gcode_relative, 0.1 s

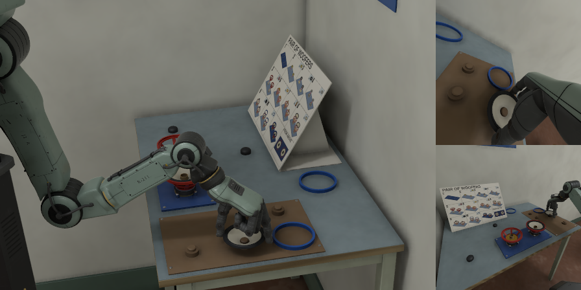R 259 -488 35, -1 1 -100, 17 -99 -1, 69, tips 19 -4 149, 19 117 151, 8 53 79, -13 51 71. Base. Camera -947 -1022 999, 79 39 -48, 42 -91 -5

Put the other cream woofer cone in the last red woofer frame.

G91 G1 X0.5 Y0.8 Z8.0 A0.0 B0.0 C0.0 S54.6
